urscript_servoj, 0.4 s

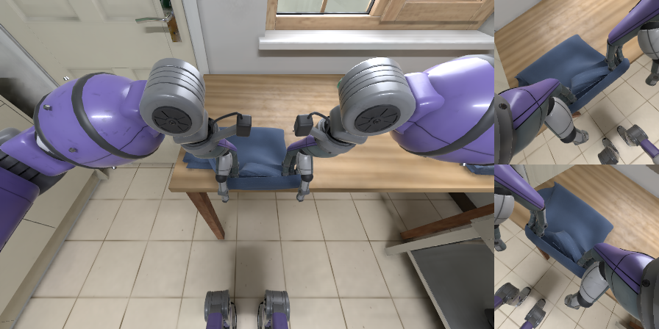R joints 113 54 -83 134 80 -83 74, 361 -107 878, -48 8 -87, 87 16 -47, 54, tips 15 12 124, 21 82 125, 4 81 125, -12 82 122. L joints 97 37 -66 131 73 -100 81, 359 40 878, -49 -8 -87, -87 15 47, 54, tips 15 -12 124, 21 -82 125, 4 -81 126, -12 -82 122. Torso joints 343. Base. Head 0 54. Camera 182 0 1212, 58 0 -81, 0 -100 0
servoj([1.9759, 0.9505, -1.4403, 2.3431, 1.3977, -1.4563, 1.2972]) # right
rq_move(110) # right
set_thumb([0.015, 0.012, 0.124]) # right
set_index([0.021, 0.082, 0.125]) # right
set_middle([0.004, 0.081, 0.125]) # right
set_ring([-0.012, 0.082, 0.122]) # right
servoj([1.6986, 0.6447, -1.1486, 2.2826, 1.2659, -1.7393, 1.4146]) # left
rq_move(111) # left
set_thumb([0.015, -0.012, 0.124]) # left
set_index([0.021, -0.082, 0.125]) # left
set_middle([0.004, -0.081, 0.126]) # left
set_ring([-0.012, -0.082, 0.122]) # left
set_torso([0.343])
set_base([0.000, 0.000, 0.0000])
set_head([-0.0016, 0.9501])

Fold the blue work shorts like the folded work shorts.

servoj([2.0197, 0.9671, -1.4408, 2.1774, 1.3506, -1.4271, 1.1011]) # right
rq_move(113) # right
set_index([0.021, 0.080, 0.125]) # right
set_ring([-0.013, 0.082, 0.122]) # right
servoj([1.7322, 0.7668, -1.1032, 2.1565, 1.2222, -1.6818, 1.1482]) # left
set_thumb([0.015, -0.013, 0.124]) # left
set_index([0.021, -0.081, 0.125]) # left
set_middle([0.004, -0.081, 0.125]) # left
set_ring([-0.013, -0.081, 0.122]) # left
